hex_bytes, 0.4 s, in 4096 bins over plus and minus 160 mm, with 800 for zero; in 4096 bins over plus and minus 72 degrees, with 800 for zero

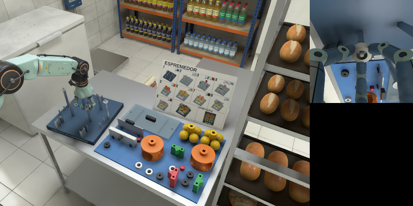R -346 876 971, -1 100 3, 90 -1 43, 24, tips 0 -20 145, 18 10 146, -16 10 145. Base. Camera 1022, 0 66 75, 100 -1 0

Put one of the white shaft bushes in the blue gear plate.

7F57F699A800800800EFA800800800800800800800800800800800800
